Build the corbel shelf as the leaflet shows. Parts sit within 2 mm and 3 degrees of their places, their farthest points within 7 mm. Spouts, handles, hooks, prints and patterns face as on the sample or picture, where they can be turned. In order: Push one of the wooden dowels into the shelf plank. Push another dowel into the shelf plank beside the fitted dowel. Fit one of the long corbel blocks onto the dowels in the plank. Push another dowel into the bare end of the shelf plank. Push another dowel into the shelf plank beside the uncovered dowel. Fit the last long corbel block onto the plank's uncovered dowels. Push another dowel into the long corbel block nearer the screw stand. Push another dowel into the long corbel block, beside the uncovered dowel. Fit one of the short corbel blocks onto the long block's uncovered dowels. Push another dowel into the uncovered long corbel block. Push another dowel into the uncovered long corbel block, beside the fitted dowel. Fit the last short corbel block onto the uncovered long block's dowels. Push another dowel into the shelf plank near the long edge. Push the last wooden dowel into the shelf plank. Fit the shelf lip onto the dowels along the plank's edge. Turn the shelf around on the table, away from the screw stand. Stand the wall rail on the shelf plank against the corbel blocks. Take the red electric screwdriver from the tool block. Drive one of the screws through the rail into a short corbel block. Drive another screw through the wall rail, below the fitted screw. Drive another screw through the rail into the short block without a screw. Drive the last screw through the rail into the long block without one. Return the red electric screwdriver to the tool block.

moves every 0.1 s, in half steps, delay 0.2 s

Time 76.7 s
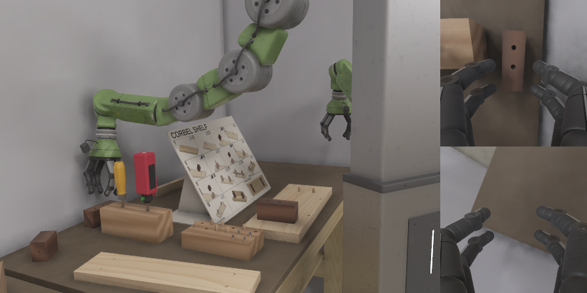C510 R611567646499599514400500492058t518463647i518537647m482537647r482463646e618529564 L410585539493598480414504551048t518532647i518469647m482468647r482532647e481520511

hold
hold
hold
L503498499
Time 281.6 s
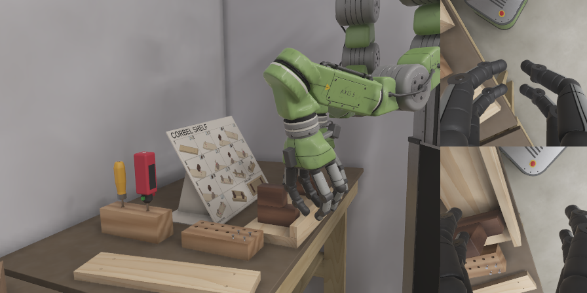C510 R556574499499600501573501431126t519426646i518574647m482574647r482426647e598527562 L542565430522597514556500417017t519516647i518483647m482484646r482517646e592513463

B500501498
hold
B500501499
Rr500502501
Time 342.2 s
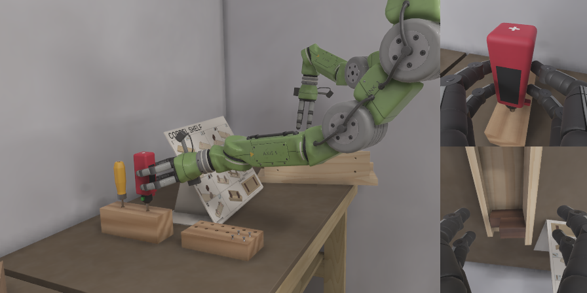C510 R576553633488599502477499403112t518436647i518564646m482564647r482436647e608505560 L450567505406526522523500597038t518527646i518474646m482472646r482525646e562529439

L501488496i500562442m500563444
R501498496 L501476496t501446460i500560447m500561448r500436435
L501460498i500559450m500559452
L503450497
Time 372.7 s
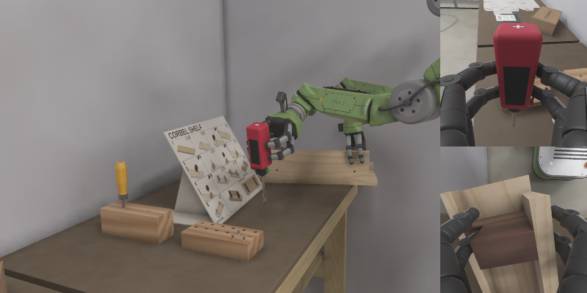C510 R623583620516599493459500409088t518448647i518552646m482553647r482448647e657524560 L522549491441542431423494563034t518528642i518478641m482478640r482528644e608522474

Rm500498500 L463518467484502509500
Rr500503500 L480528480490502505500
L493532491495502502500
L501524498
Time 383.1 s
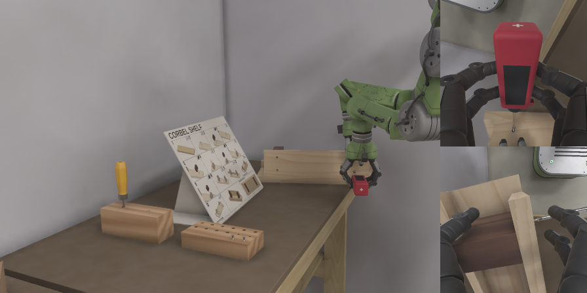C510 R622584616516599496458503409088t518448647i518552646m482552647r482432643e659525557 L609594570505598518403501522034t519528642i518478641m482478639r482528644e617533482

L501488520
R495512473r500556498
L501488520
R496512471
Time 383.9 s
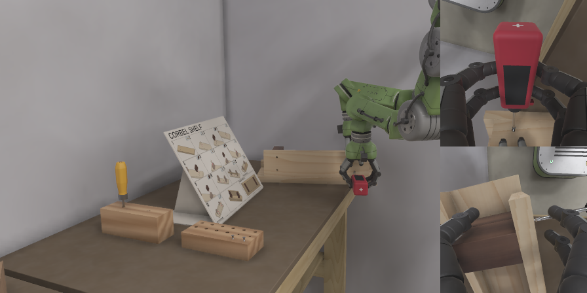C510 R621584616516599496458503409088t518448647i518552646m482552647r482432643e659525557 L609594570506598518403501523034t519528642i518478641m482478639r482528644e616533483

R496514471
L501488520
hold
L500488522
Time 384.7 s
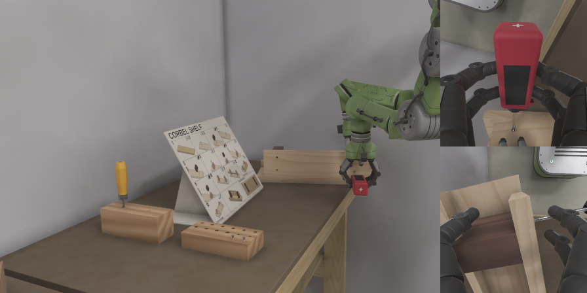C510 R621584616516599496458503409088t518448647i518552646m482552647r482432643e659525557 L609594571506598518403502523034t519528642i518478641m482478639r482528644e616533483

hold
hold
hold
L501488520
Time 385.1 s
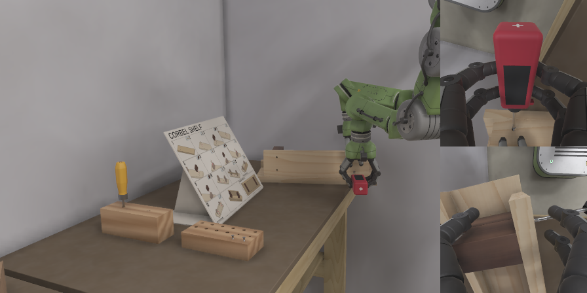C510 R621584616516599496458503409088t518448647i518552646m482552647r482432643e659525557 L609594571506598518403502522034t519528642i518478641m482478639r482528644e616533483

L502488522
L502488522
hold
L502488522
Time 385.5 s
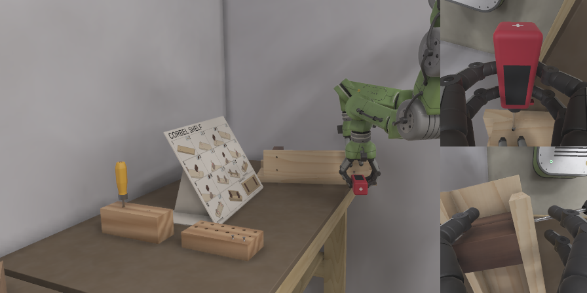C510 R621584615516599496458503409088t518448647i518552646m482552647r482432643e659525557 L609594571506598518403502522034t519528642i518478641m482478639r482528644e616533484

hold
L502486524
hold
hold
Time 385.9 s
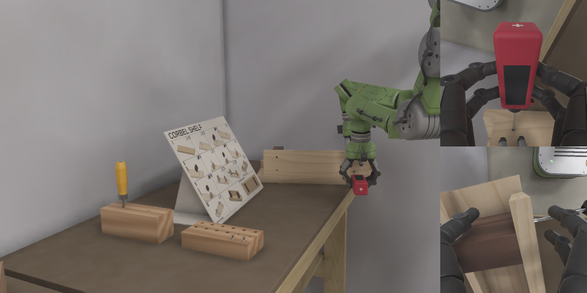C510 R621584616516599496458503409088t518448647i518552646m482552647r482432643e659525557 L609594572506598518403502522034t519528642i518478641m482478639r482528644e616533484

hold
L502486524
hold
hold
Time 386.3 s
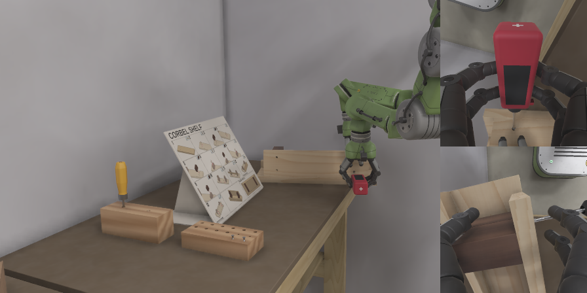C510 R621584616516599496458503409088t518448647i518552646m482552647r482432643e659525557 L609594572506598518403502522034t519528642i518478641m482478639r482528644e616533484

L502486524
R498512471
hold
L502486524
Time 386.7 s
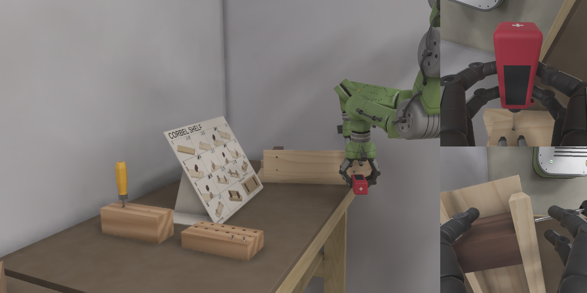C510 R621584616516599496458503409088t518448647i518552646m482552647r482432643e659525557 L609594572506598518403502522034t519528642i518478641m482478639r482528644e616533485

hold
L502486524
L502486524
L502486524
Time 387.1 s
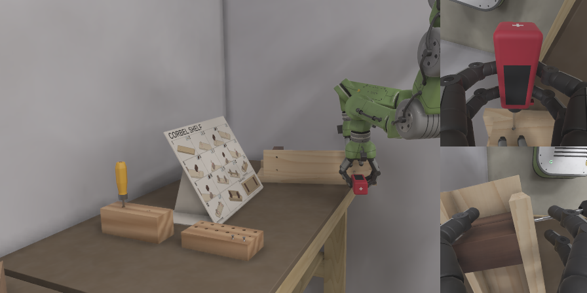C510 R621584615516599496458503409088t518448647i518552646m482552647r482432643e659525557 L610594573506598518403502522034t519528642i518478641m482478639r482528644e616533485

R496514471 L502486524
L502486524
hold
L502486524
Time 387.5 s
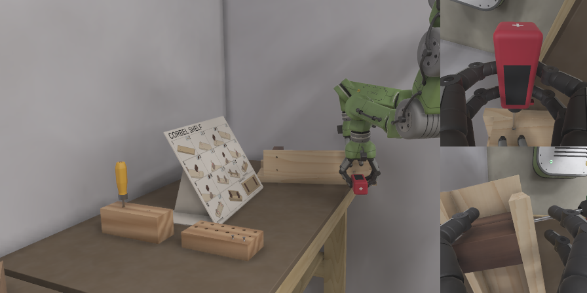C510 R621584615516599496458503409088t518448647i518552646m482552647r482432643e659525557 L610594573507598518403502522034t519528642i518478641m482478639r482528644e616533485

L501486526
hold
L502484524504502506500
hold
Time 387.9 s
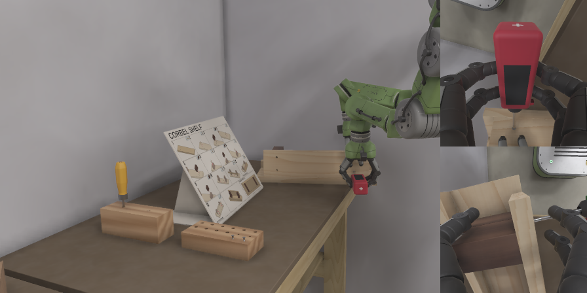C510 R621584615516599496458503409088t518448647i518552646m482552647r482432643e659525557 L610594573507598518402503522034t519528642i518478641m482478639r482528644e616532486

L502486524
hold
hold
hold
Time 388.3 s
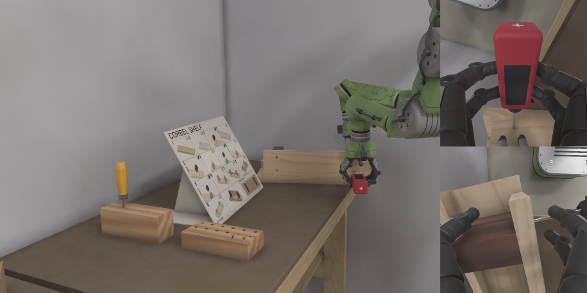C510 R621584615516599496458503409088t518448647i518552646m482552647r482432643e659525557 L610594573506598518402502522034t519528642i518478641m482478639r482528644e616532486

hold
R499512470 L500486523
L499486525
L501486526
hold
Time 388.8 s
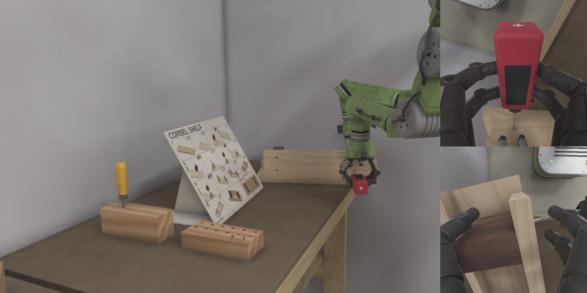C510 R621584615516599496458503409088t518448647i518552646m482552647r482432643e659525557 L610594574507598517402503522034t519528642i518478641m482478639r482529644e616532486

hold
L502484529
hold
hold
hold
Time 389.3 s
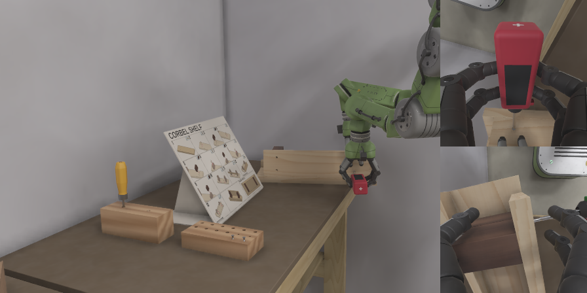C510 R621584615516599496458503409088t518448647i518552646m482552647r482432643e659525557 L610594574507598517402503522034t520528642i518478641m482478639r482529644e616532486

L501484530
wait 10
R500512478t500491500i500508500m500509500r500550503 L500484528
R502510484t500488500i500512500m500512500r500546505 L500484523
R504506489r500545505 L501486520
R505504491r500544505 L501488515
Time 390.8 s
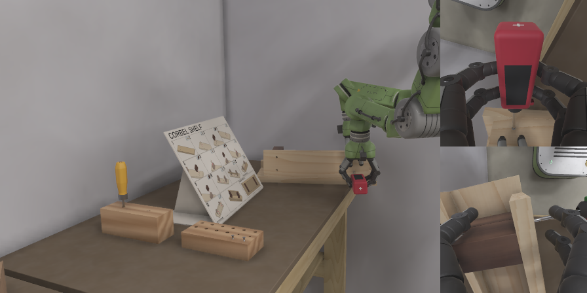C510 R621584616516599496458503409096t518444647i518556647m482556647r482432643e659525557 L610594574507598518403503522034t520528642i518478641m482478639r482529644e616532486

R507502494r500541504 L500490511
R507502498 L501490509
R507500503r500536502 L500492504
R507500505r500532501 L500494500
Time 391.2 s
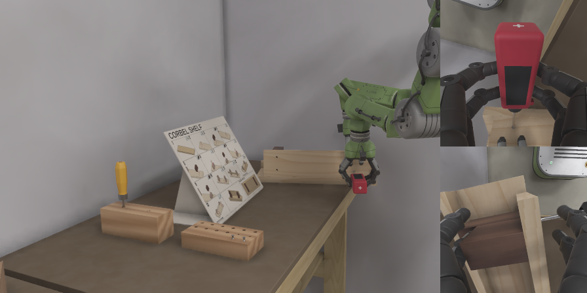C510 R622583618516599495459502409112t518436647i518564647m482563647r482440648e658524558 L610594574507598518403502523034t519528642i518478641m482478639r482529644e616532486

R506500502r500527500 L500496496
R503500497r500521500 L500496489
Rr500515500 L498496484
Rr500509500 L497496480
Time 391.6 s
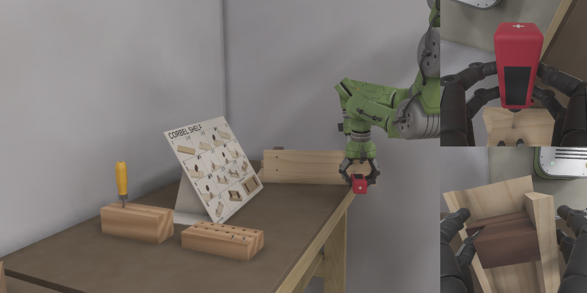C510 R624583620516599494459501409112t518436647i518564647m482563647r482452650e657524560 L609594573505598519403501523034t519528642i518478641m482478639r482529644e616533485

R500498494r500503500 L494498470
R500498496r500497499 L493498467
Rr500493499 L496498477
Rr500489498
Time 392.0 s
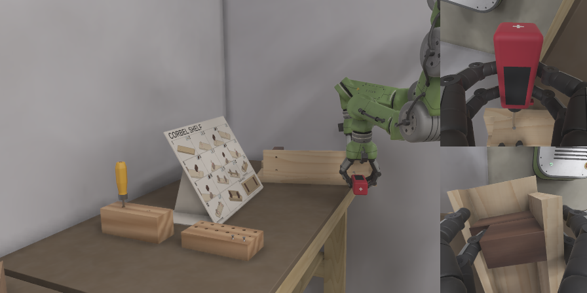C510 R624583620516598493459501409112t518436647i518564647m482564647r482458650e657524560 L608594568504598519403500523034t519528642i518478641m482478640r482528644e617534481

Rr500485498 Lt499447466i500559449m500558453
Rr500485498
Rr500488498 L499496497
R501492496 L493492491497500501500
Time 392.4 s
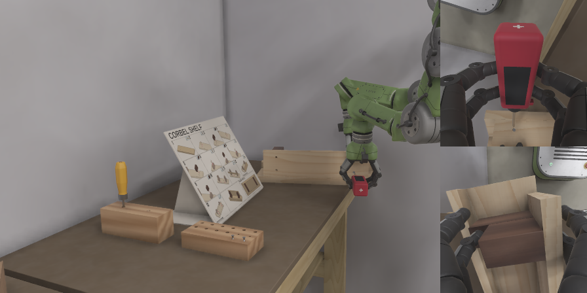C510 R624583620516598493459500409111t518436647i518564647m482564647r482445648e657524560 L608594567504598519403500523034t518528642i518478641m482478640r482528644e617534478

R501486496 L484488481492500503500
R501476496 L466480466486502508500
R501466498 L449472453479504509500
R501454498 L437466442474504512500
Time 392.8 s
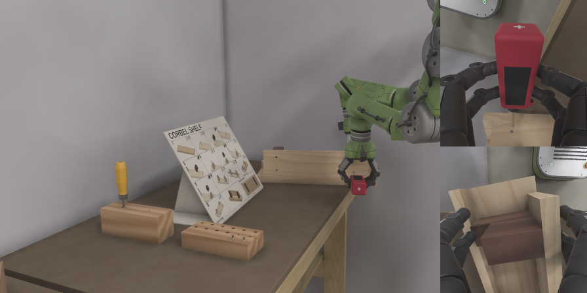C510 R624581620516599493459500409112t518436647i518564647m482564647r482437647e657523560 L605592564503599515403499523034t518528642i518478641m482478640r482528644e617534478

R497448497 L429464434471504515500
R485448499501500503500 L426460431469504514500
R471454504 L426460431467504513500
R449466511502500505500 L426462431467504513500
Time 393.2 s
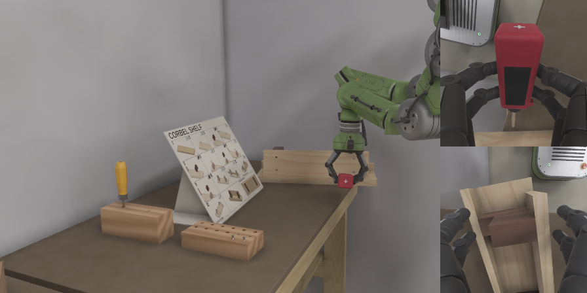C510 R623572620515599494459500409112t518436647i518564647m482564647r482436647e657520561 L591585551494600497404495527034t518528642i518478641m482478640r482528644e615532479

R427478517505502510500 L426462431466504515500
R409492519506502513500 L425462433466504515500
R402500522508502514500 L426462431467504513500
R397504523507502515500 L425462428467504513500
